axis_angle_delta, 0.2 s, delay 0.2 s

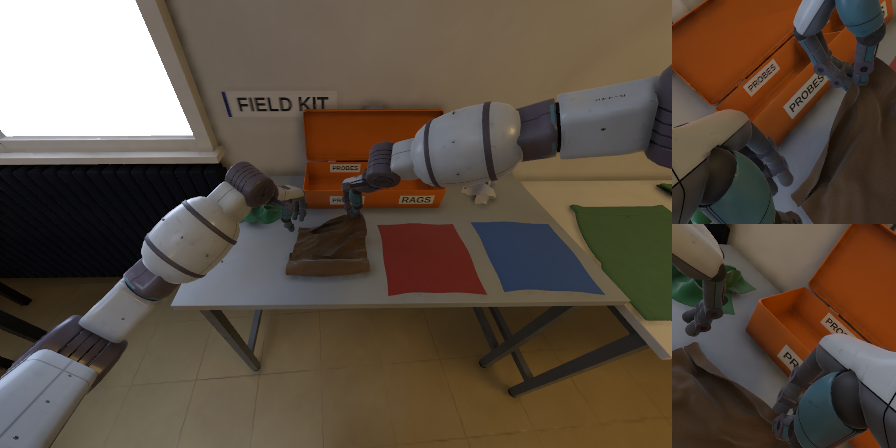R 780 -57 914, -7 -1 -100, 94 35 -7, 0, tips 23 55 151, 30 71 154, 6 66 153. L 757 134 898, 2 0 -100, -93 37 -2, 30, tips 22 -33 153, 30 -83 155, 6 -83 155. Base. Head 0 45. Camera 196 0 1448, 71 0 -71, 0 -100 0

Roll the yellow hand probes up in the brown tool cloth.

right position: 0.0 0.0 0.0; thumb: 0.2 2.0 -1.0; index: -0.1 -1.7 -0.7; middle: 0.0 -0.4 -0.2
left position: 0.3 -0.9 -0.4; rotation: -0.02 -0.38 0.92 1.4; gripper: 3.1; thumb: 0.0 0.0 0.0; index: 0.0 -0.1 0.0; middle: 0.0 -0.1 0.0
base: 0.0 0.0 0.0
